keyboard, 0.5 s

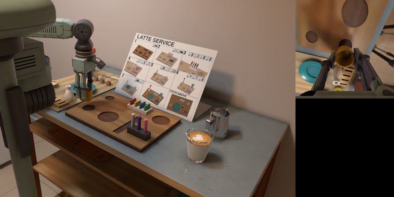R -224 459 1000, -1 100 0, -36 0 -93, 49. Base. Camera 546, 2 43 90, 100 -6 0

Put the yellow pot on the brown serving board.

> d7 f17 s6 x3
